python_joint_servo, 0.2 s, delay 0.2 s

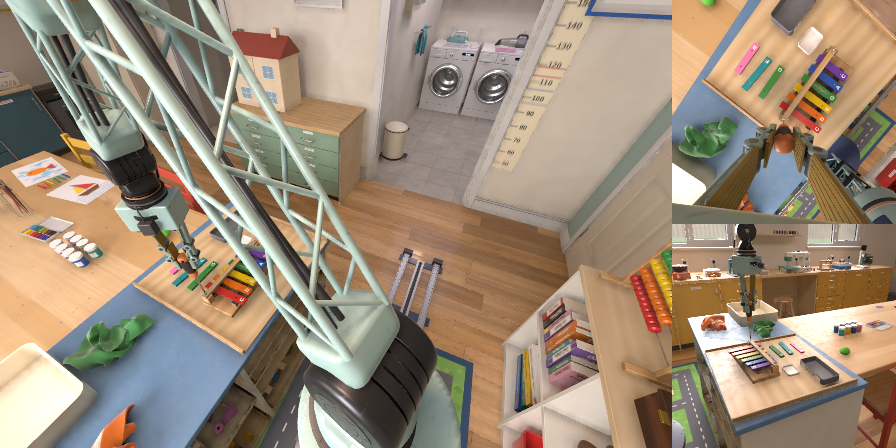R joints 11 33 123 0 24 -131, 643 -117 1012, 0 0 -100, -87 -50 0, 32. Torso joints 214. Camera 16 136 1648, 32 -65 -69, -90 -44 0
arm.servo_j([0.188, 0.577, 2.148, 0.000, 0.416, -2.279])
arm.gripper.move(0.032)
torso.move(0.214)

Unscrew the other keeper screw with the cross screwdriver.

arm.servo_j([0.189, 0.573, 2.156, 0.001, 0.410, -1.645])
arm.gripper.move(0.000)
